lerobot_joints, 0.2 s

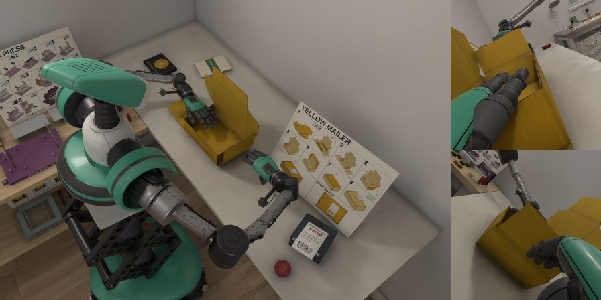R joints 59 72 -67 91 150 -65 -106, 460 -230 872, 13 51 -85, -9 86 50, 96, tips 15 -12 123, 21 105 124, 4 107 125, -13 107 122, -28 104 103. L joints 50 57 -62 90 136 -62 -80, 430 130 807, -19 -49 -85, -12 87 -48, 31, tips 58 -102 74, 27 -143 97, 4 -153 102, -18 -145 98, -41 -126 78. Torso joints 221. Base. Camera -102 -839 2061, 35 50 -79, 81 -58 -1
{"right_j1.pos": 59.2, "right_j2.pos": 72.0, "right_j3.pos": -66.6, "right_j4.pos": 91.2, "right_j5.pos": 149.9, "right_j6.pos": -65.5, "right_j7.pos": -105.8, "right_grip.pos": 100, "right_thumb_x.pos": 15.0, "right_thumb_y.pos": -12.0, "right_thumb_z.pos": 122.7, "right_index_x.pos": 20.9, "right_index_y.pos": 105.4, "right_index_z.pos": 124.1, "right_middle_x.pos": 3.9, "right_middle_y.pos": 106.5, "right_middle_z.pos": 125.3, "right_ring_x.pos": -12.6, "right_ring_y.pos": 106.9, "right_ring_z.pos": 121.6, "right_little_x.pos": -28.0, "right_little_y.pos": 103.6, "right_little_z.pos": 102.6, "left_j1.pos": 50.3, "left_j2.pos": 57.0, "left_j3.pos": -62.3, "left_j4.pos": 90.2, "left_j5.pos": 136.4, "left_j6.pos": -61.8, "left_j7.pos": -80.1, "left_grip.pos": 32, "left_thumb_x.pos": 58.4, "left_thumb_y.pos": -102.3, "left_thumb_z.pos": 74.4, "left_index_x.pos": 26.7, "left_index_y.pos": -143.3, "left_index_z.pos": 96.7, "left_middle_x.pos": 3.8, "left_middle_y.pos": -153.1, "left_middle_z.pos": 102.0, "left_ring_x.pos": -17.5, "left_ring_y.pos": -144.6, "left_ring_z.pos": 97.8, "left_little_x.pos": -40.5, "left_little_y.pos": -125.9, "left_little_z.pos": 78.1, "t1.pos": 221.2, "forward.pos": 0.0, "left.pos": 0.0, "turn_left.pos": 0.0}

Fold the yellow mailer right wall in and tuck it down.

{"right_j1.pos": 58.2, "right_j2.pos": 71.2, "right_j3.pos": -66.6, "right_j4.pos": 90.3, "right_j5.pos": 150.1, "right_j6.pos": -65.1, "right_j7.pos": -106.9, "right_grip.pos": 100, "right_thumb_x.pos": 15.0, "right_thumb_y.pos": -12.1, "right_thumb_z.pos": 122.6, "right_index_x.pos": 20.9, "right_index_y.pos": 105.5, "right_index_z.pos": 124.1, "right_middle_x.pos": 3.9, "right_middle_y.pos": 105.9, "right_middle_z.pos": 125.6, "right_ring_x.pos": -12.7, "right_ring_y.pos": 106.5, "right_ring_z.pos": 121.3, "right_little_x.pos": -28.3, "right_little_y.pos": 105.2, "right_little_z.pos": 102.2, "left_j1.pos": 49.4, "left_j2.pos": 56.1, "left_j3.pos": -62.6, "left_j4.pos": 88.5, "left_j5.pos": 137.0, "left_j6.pos": -62.2, "left_j7.pos": -81.2, "left_grip.pos": 34, "left_thumb_x.pos": 59.4, "left_thumb_y.pos": -101.3, "left_thumb_z.pos": 74.4, "left_index_x.pos": 26.8, "left_index_y.pos": -144.1, "left_index_z.pos": 95.8, "left_middle_x.pos": 3.9, "left_middle_y.pos": -152.5, "left_middle_z.pos": 102.5, "left_ring_x.pos": -17.7, "left_ring_y.pos": -144.6, "left_ring_z.pos": 98.3, "left_little_x.pos": -40.5, "left_little_y.pos": -123.9, "left_little_z.pos": 82.1, "t1.pos": 220.7, "forward.pos": 0.1, "left.pos": 0.0, "turn_left.pos": 0.0}
